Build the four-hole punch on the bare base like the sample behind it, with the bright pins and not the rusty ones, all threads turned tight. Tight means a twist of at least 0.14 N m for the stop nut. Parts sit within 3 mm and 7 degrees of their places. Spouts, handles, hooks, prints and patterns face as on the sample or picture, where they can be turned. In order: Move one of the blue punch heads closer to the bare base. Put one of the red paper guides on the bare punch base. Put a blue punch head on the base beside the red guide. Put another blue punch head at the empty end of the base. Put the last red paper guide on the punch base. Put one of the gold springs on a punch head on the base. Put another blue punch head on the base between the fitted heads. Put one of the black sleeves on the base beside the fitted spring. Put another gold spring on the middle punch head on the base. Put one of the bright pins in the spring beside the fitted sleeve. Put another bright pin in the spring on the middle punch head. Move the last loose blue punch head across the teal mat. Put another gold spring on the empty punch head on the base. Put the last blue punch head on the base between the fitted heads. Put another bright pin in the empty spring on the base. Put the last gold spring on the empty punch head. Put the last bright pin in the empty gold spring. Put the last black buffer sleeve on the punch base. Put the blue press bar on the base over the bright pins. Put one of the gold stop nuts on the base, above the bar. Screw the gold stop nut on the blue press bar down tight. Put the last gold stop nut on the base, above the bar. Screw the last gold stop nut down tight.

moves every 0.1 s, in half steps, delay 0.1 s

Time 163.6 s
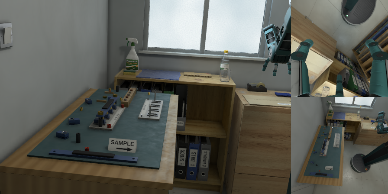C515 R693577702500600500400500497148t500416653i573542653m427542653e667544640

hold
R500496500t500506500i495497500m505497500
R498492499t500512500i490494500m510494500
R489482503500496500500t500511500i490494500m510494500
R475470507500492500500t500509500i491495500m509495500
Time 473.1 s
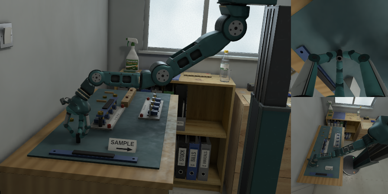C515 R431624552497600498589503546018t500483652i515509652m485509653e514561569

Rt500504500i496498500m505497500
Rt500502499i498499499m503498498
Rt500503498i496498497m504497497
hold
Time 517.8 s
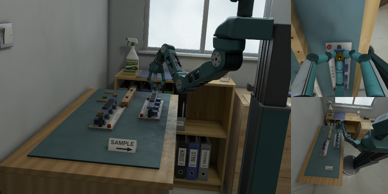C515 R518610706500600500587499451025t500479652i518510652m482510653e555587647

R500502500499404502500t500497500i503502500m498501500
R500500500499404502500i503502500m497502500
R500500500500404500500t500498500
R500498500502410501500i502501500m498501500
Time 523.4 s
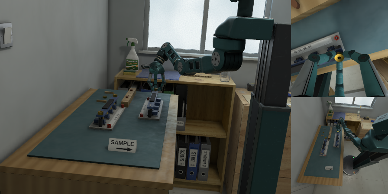C515 R518611706500600500585500553023t500480653i517510653m483510653e555568655

R500500500500576500500t500509496i490494494m509495495
R500500500500594500500t500507497i493496496m507496497
R501498498500598500500t500507497i493496496
R501498498500598500500t500508497i491495496m508495496
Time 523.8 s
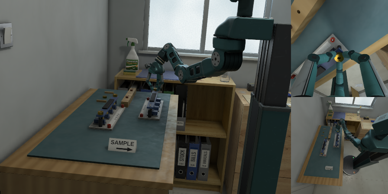C515 R518611706500600500600500501021t500481652i516509652m483510652e556583650

R500500500500598500500t500509496i490494495m510494495
R500498500500598500500i489494495
R500498500500590500500
R500498500500556500500
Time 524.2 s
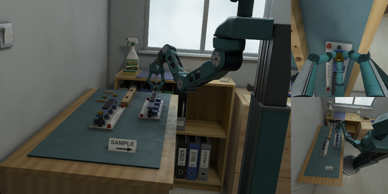C515 R518611706499600499575500434021t500481652i515509652m484509652e554590644

R500498500501522498500t500507497i491495496m508495496
Rt500506497i493495496m507496496
Rt500506498m507496497
Rt500505498i494496497m506497497
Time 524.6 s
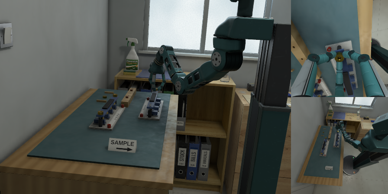C515 R518611706500600500563500422021t500481652i516509652m483510652e553590643

Rt500502499i498499499m502499499
R500496500500492500500t500499500i501500500m499500500
R500496500500460500500t500499500i501501500
R500498500500424500500t500498500i501501500m499501500
R500500500499406502500t500498500i502501500m498501500
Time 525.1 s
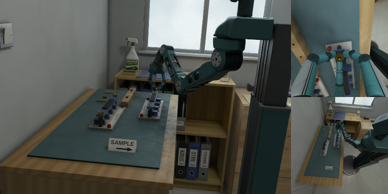C515 R518610706500600500577500437025t500480652i517510652m482510652e554588645

R502502501499402502500t500496500i503502500m496502500
R500500500499402502500i504502500m497501500
R500500500500402500500t500497500
R500500500500402500500i502501500m499501500
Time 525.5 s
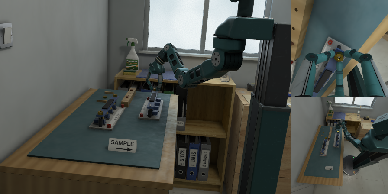C515 R518611706500600500600500503032t500476652i521512652m479512652e556579652

R500500500499410502500
R500498500499442502500
hold
hold
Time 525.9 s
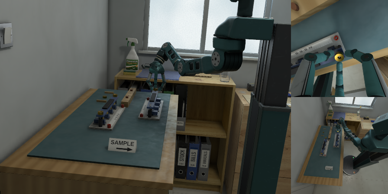C515 R518611706500600499584501553034t500475652i522513652m478513652e555567656

hold
R500502500t500505500i496498500m504498500
hold
R500502500t500505500i496498500
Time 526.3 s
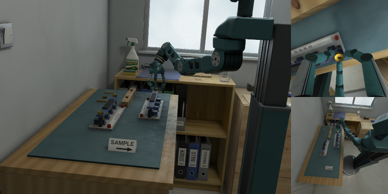C515 R518611706500600499585501553028t500478652i520511652m480511652e555567656

Rt500505500i496498500m504498500
Rt500499500i496498500m504498500
R500500500500506500500t500501500i499499500m501499500
R502500501500540500500t500505498i495497497m504498498
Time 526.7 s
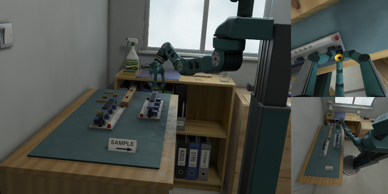C515 R518611706500600499586501552024t500479653i517510653m483510653e555568655

R500500500500576500500t500509496i491495495m508495495
R500500500500594500500t500512495i489493494m511493494
R501500498500598500500t500511495
R501500498501598498500
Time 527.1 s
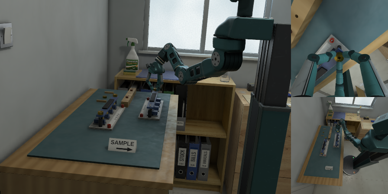C515 R518611706499600499600500491021t500481652i516509652m483510652e557583650

R500500500501598498500
R500500500500598500500
R500498500500592500500
R498498499500558500500
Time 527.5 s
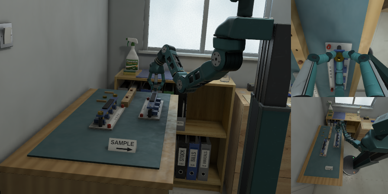C515 R518611706499600499570500429021t500481652i516509652m483510652e553590644

hold
hold
hold
R500498500t500505498i495497498m505496498
R500496500500494500500t500501500i499500500m501500500
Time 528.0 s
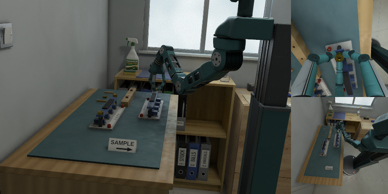C515 R518611706499600500563500423021t500481652i516509652m483510652e553590643

R500496500500460500500t500499500i501500500m499500500
R500498500500424500500t500498500i501501500m499501500
R502500501500406500500t500498499i502501499m498501499
R502500501500402500500t500497500m497501500
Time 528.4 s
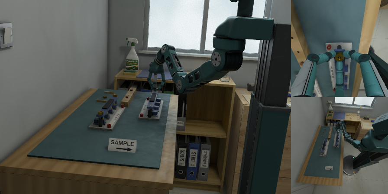C515 R518611706500600500587500451025t500479652i518510652m482510652e555587647

R500500500499402502500t500497500i503502500m497502500
R500500500499402502500i503502500m498501500
R500500500499402502500t500498500m498501500
R500498500499410502500i502501500
